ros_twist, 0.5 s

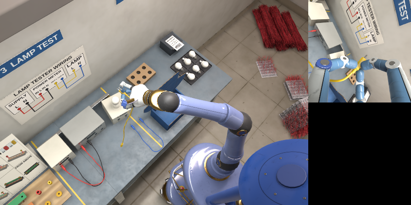R 515 334 523, 74 34 -59, 63 -67 40, 9, tips 0 -14 132, 9 6 131, -12 7 131. Base. Camera 68 539 1437, 33 -29 -90, -54 -84 7

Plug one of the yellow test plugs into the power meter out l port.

twist: {linear: {x: 0.013, y: 0.063, z: -0.120}, angular: {x: -0.03, y: 0.06, z: -0.03}}
gripper: {position: 0.000}
thumb: {thumb_x: 0.000, thumb_y: 0.004, thumb_z: -0.004}
index: {index_x: -0.004, index_y: -0.002, index_z: -0.003}
middle: {middle_x: 0.003, middle_y: -0.002, middle_z: -0.003}
cmd_vel: {linear: {x: 0.000, y: 0.000}, angular: {z: 0.000}}
